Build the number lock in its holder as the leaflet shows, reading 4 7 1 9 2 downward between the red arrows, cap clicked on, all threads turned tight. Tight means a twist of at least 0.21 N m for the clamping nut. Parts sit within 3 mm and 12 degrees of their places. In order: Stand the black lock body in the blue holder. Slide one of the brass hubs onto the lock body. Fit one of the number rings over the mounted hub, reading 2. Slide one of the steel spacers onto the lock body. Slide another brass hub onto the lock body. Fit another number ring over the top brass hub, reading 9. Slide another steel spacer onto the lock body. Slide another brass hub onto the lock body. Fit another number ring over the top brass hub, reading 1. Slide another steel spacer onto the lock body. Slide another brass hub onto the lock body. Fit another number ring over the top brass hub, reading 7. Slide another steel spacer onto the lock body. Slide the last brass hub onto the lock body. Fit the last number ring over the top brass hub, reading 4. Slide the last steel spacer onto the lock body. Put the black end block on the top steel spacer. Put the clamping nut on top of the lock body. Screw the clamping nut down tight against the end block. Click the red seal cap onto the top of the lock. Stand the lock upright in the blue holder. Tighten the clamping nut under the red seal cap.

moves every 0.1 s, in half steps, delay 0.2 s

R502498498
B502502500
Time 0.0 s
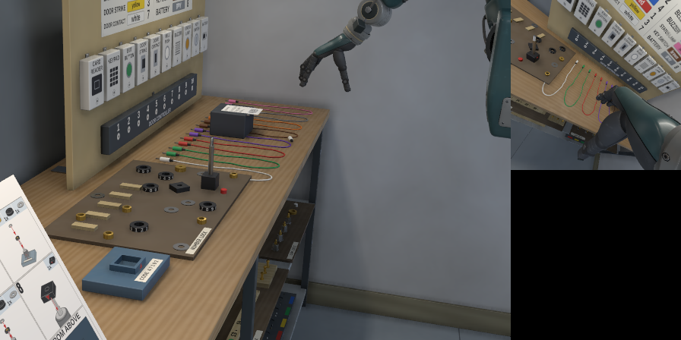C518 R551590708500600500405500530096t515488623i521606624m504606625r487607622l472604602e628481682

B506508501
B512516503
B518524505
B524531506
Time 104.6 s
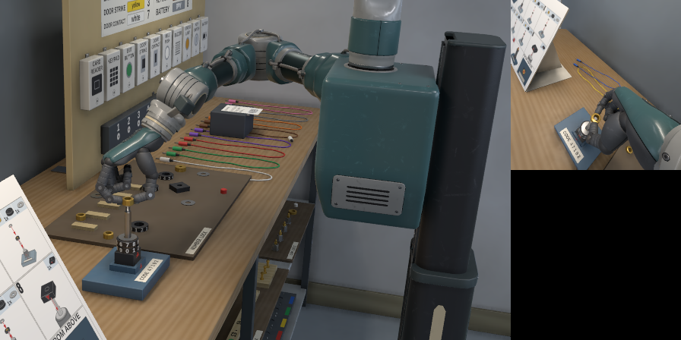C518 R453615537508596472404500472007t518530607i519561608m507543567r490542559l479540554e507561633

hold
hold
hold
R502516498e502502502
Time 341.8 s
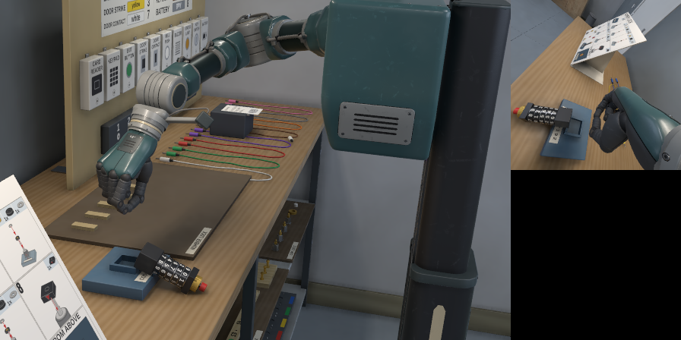C518 R455617537495600503457500410000t517537605i519554606m506543569r490542559l478541554e504551628

R575514478511484526500t501492499m500500504r500500502l500500502
R571520478509486526500l501499503
R565528480509486524500t501500500i500501500
R557536484507488522500i500499500r500499501
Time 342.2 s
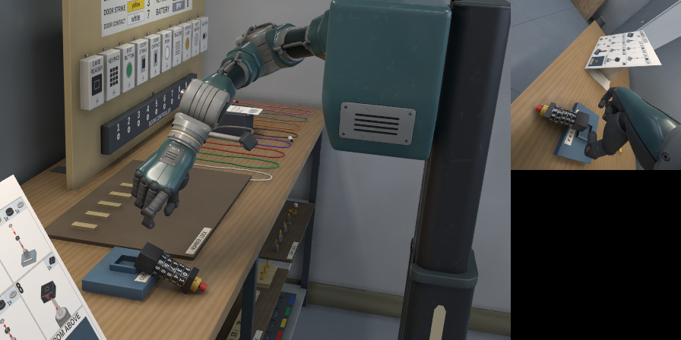C518 R469619533476597509466500406033t515514607i516580609m506544574r490541565l478539558e509556630

R549544484505490520500
R542550485505492518500e530546493
R538552487505494516500t500501500
R532546489504494514500
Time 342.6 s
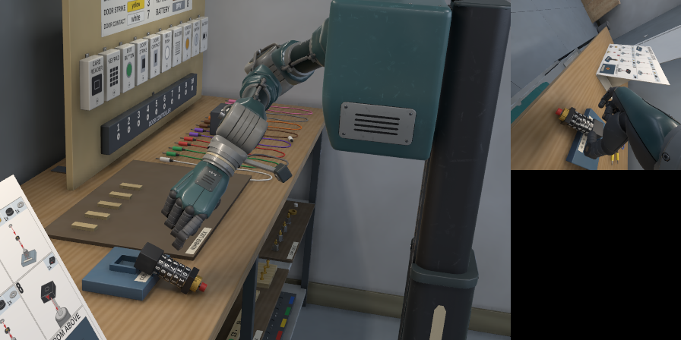C518 R479626530460591510474499403033t516514607i516580609m506544575r490540566l479539560e515567629

R526538493504494510500
R518524495502496506500
R508512496
R502502498500500502500
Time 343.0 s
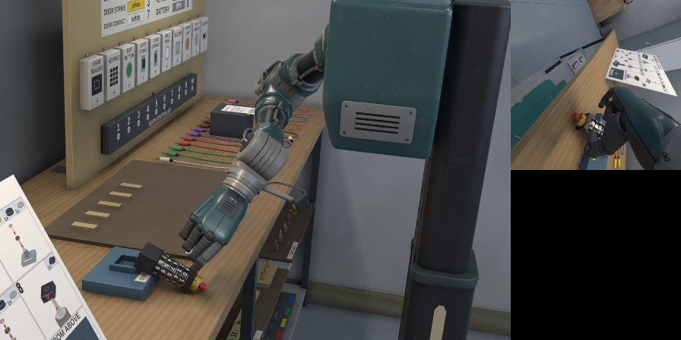C518 R485635529452587511478500402032t516515607i516580609m506544575r490540566l479539560e520575627

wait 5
R500500498
hold
hold
R500502498
R494512500
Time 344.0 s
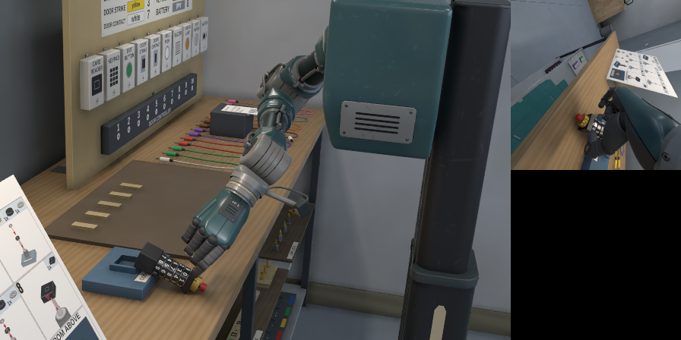C518 R485636528451587511478500402032t516515607i516580609m506544575r490540566l479539560e522576627

R486524500
R482532501
R482536501
R484530501
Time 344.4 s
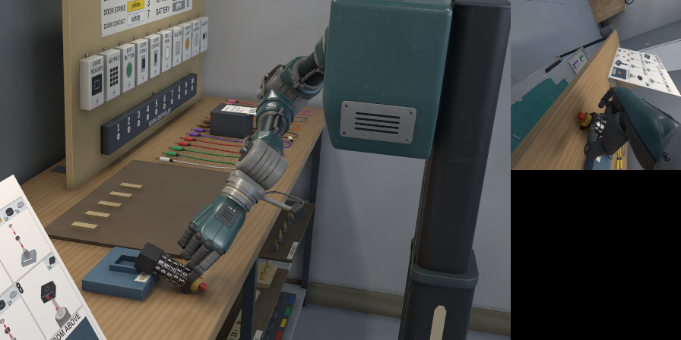C518 R483639529451587511478500402032t516515607i516580609m506544575r490540566l479539560e521577627

R488522500
hold
hold
R498510504
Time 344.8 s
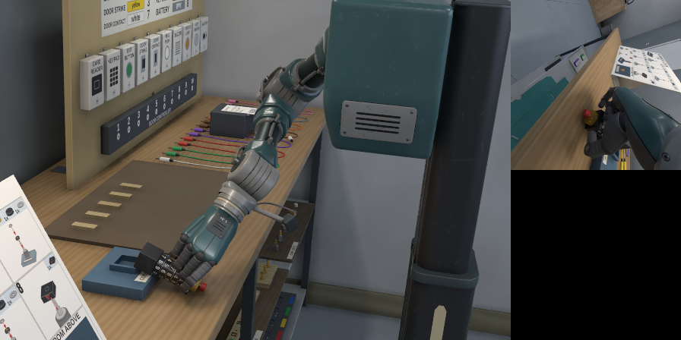C518 R480644529451586510479499402032t516515607i516580609m507544572r490540566l479539560e521578626

hold
Rm499500504
R500506502502498498500
R500504502502494498500
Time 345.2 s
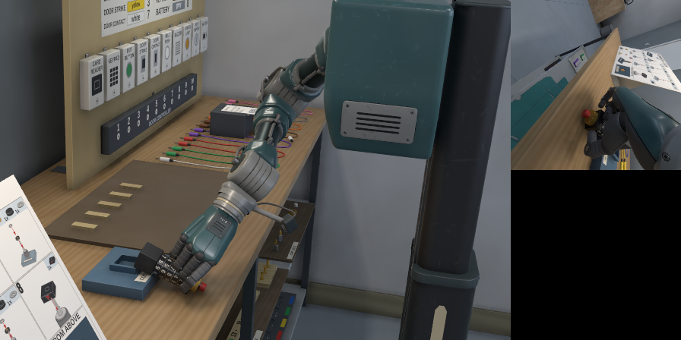C518 R480644529451586510479499402032t516515607i516580609m507544572r490540566l479539560e521578626

R502500500502490500500m500500505
R502498500502490500500
hold
hold
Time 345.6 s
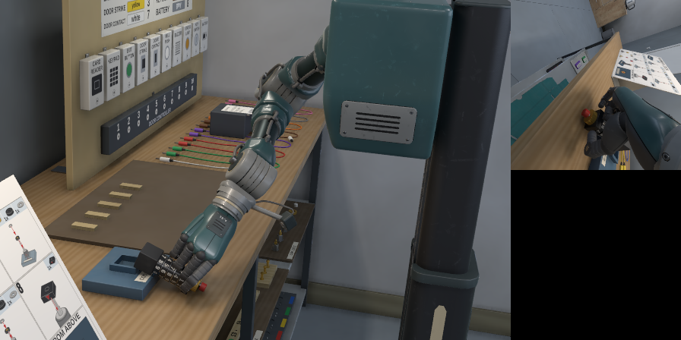C518 R481643529450586508484499401031t516515607i516580609m506543574r490540566l479539560e520577626

hold
Rm500501501
hold
Rt501503499i501497499m500501500
R500502500t501508499i501491499m500500499
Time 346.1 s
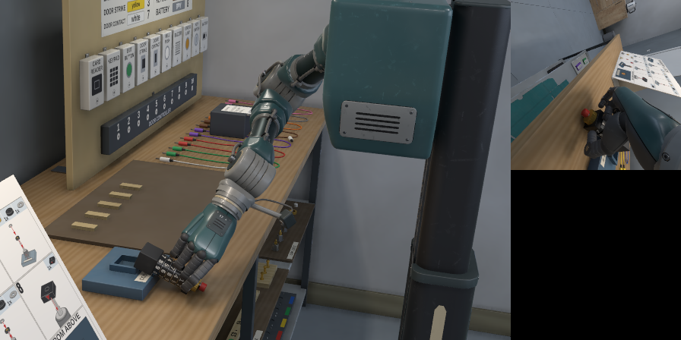C518 R481643529451587507485500401031t516515607i516580609m506543575r490540566l479539560e520576627

R498504500t501511499i501488499
R498506502t501511500i501488500
R498506502t500497500i502489500
Rt500499499i500500499
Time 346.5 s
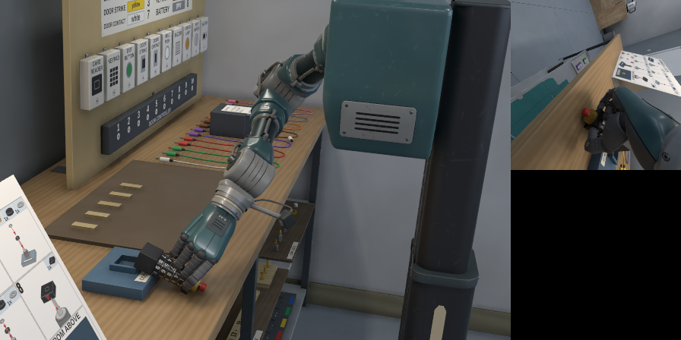C518 R480643529451587507485500401021t516521607i517569608m506544574r490540566l479539560e520576627

Rt500503498i500498497m500500498r500500497l500501498
Rt500508498i500496497m500500497l500500497
Rm500500497r500500497l501500497
Rt500508498i501492498m500500497r500500497l501500497
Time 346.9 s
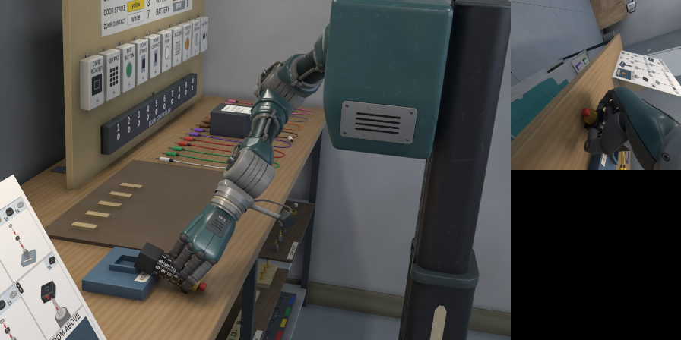C518 R480643529451587507485500401020t517521606i517568607m506544572r490540564l479539558e520576627

Rm500500497r500500497
Rm500500497r500500497l500500498
Rm500500497r500500497l500500498
R500502498
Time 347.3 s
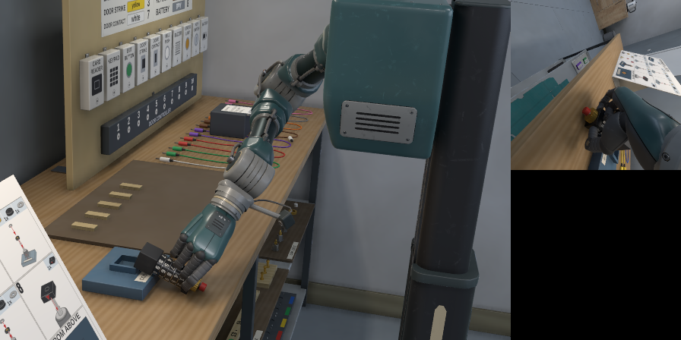C518 R480644530451587507485500401019t516522606i517569607m506544568r490540561l479539555e520575627

R500490498500500494500m500500497r500501498l500501498
R500474498498500488500
R498458496496500486500e470454509
R496452498497500484500m500501499r499501499l500501499e466446509
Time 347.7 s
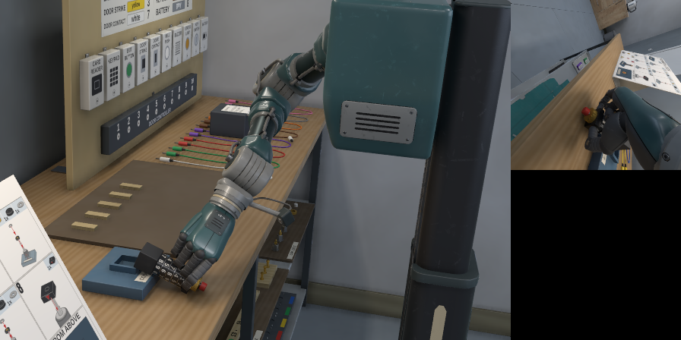C518 R480643530453588508485500401019t517522607i517569608m506544564r491540558l479540552e519575627

R494452498497500482500e464444507
R490450498499500480500e466444507
R486452500499498480500r500501499l500501499e466440503
R482454499497498482500e468438503
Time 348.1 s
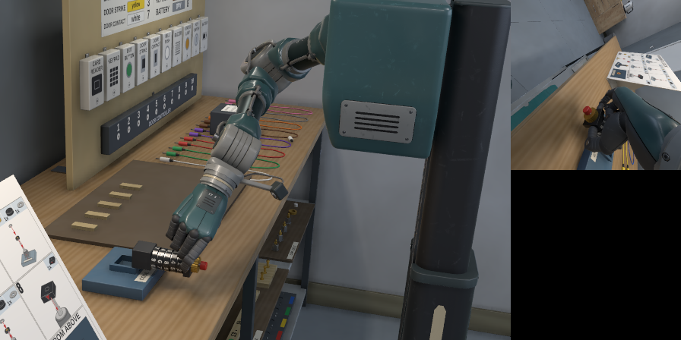C518 R479634530464593505485500401019t517523607i517569608m506545563r490541557l478541551e513565628

R480458501497500482500t500508497i502490496r500502499
R476458501499500482500
R474462501499500482500
R470464501499500482500t500509497
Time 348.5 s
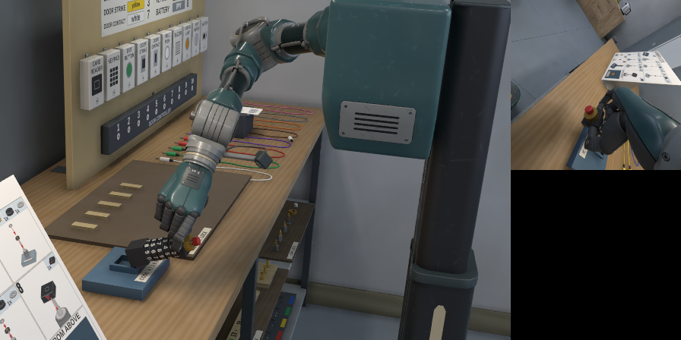C518 R475625531479598503486500401019t518523607i517569608m506545563r490543556l478542550e504550629

R468466503497502482500
R466468505497504482500
R466472507497508482500
R464474509497512482500
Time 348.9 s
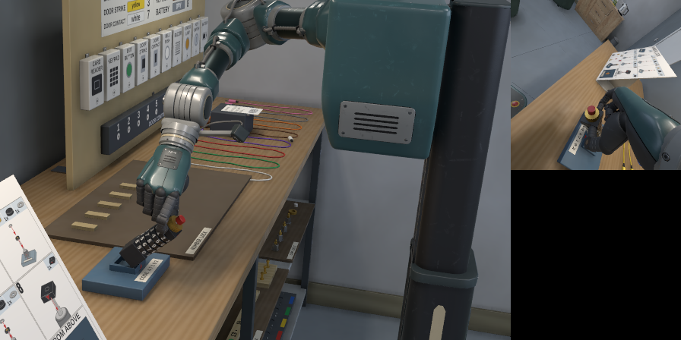C518 R470619531490600501485500401019t518523608i517568608m506545563r490544556l478542550e500541627

R464478511497516482500
R464484513497518482500i501490496e496494496
R466490513497518484500
R468492511496518486500t500509496
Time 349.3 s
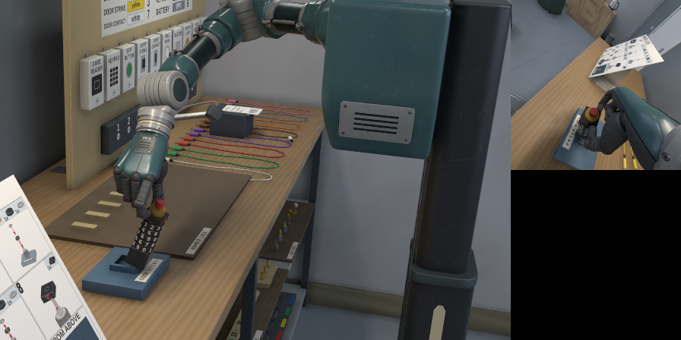C518 R463615534504600499477500403018t518523607i518567608m506545563r490544556l478542550e499537626

R472496509496514488500
R474498507496510490500
R476500505496506490500
R480500503496506492500
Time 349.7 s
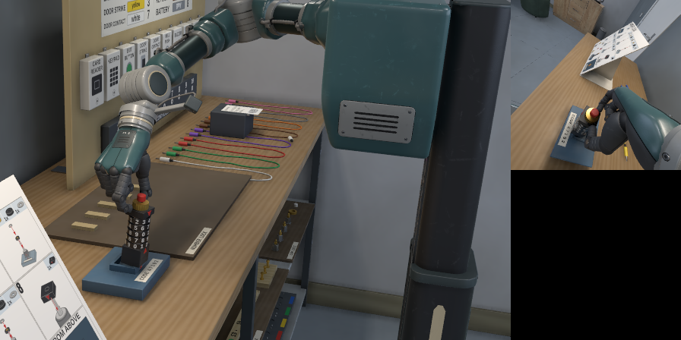C518 R456614536514599495466500406018t518523608i517567609m506545563r490544556l478542550e498537626

R488500502498504494500
hold
hold
hold
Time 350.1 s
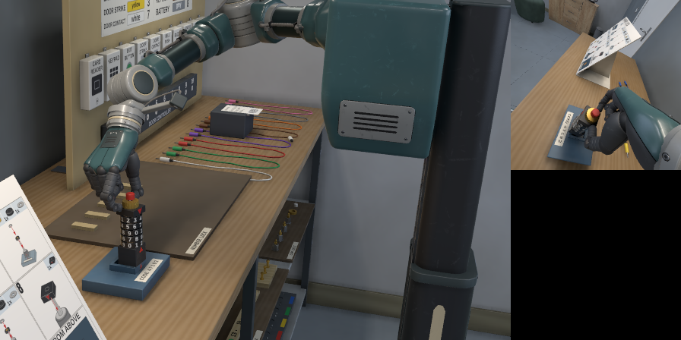C518 R453615537520598492463500407018t518523608i517568609m506545563r490544556l478542550e498540625

hold
R502500498t499507497i501492496
Rt500502499i501497499
Rt500499500i500501500
Rt500498500
